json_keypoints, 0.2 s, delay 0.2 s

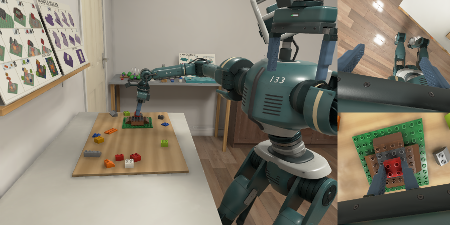R 308 -668 875, 19 -9 -98, -37 -93 1, 30. L 325 273 1236, 0 0 -100, 0 -100 0, 110. Base. Camera 826 656 1310, -45 -84 -29, -89 46 3
{"right": {"points": [285.3, -657.7, 992.4, 317.6, -644.8, 874.8, 298.9, -691.5, 875.3]}, "left": {"points": [325.1, 272.8, 1356.2, 325.0, 207.8, 1236.2, 325.1, 337.8, 1236.2]}, "base": [0.0, 0.0, 0.000]}

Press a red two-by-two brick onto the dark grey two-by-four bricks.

{"right": {"points": [284.0, -655.5, 987.8, 315.5, -648.1, 870.7, 301.9, -682.8, 870.8]}, "left": {"points": [325.2, 272.8, 1356.1, 325.1, 207.8, 1236.1, 325.2, 337.8, 1236.1]}, "base": [0.0, -0.2, 0.000]}
